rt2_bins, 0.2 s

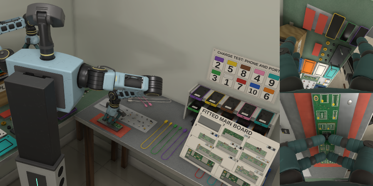R 320 -223 868, 5 13 -99, -94 35 0, 4, tips 19 -9 110, 19 11 110, -19 8 109, -19 -8 108. L 418 320 1177, 0 0 -100, 0 -100 0, 112, tips 19 66 131, 19 -66 131, -19 -66 131, -19 66 131. Base. Camera -1015 -670 1982, 83 18 -53, 25 -96 7

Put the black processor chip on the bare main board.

0 128 128 126 128 128 128 255 128 128 128 128 128 128 128 128 128 128 128 128 128 128 128 128 128 128 0 128 128 128 128 128 128 128 128 128 128 128 128 128 128 128
